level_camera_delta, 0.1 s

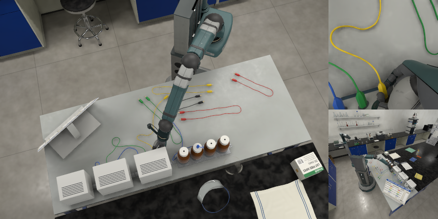R -119 1901 568, -55 46 -70, 41 88 25, 1, tips 20 35 106, 18 58 107, 6 45 63. Base. Camera 1943, -3 91 41, 100 3 0

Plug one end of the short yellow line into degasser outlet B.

R502497491500500500499t499519489i504481487m500500501 B500500500
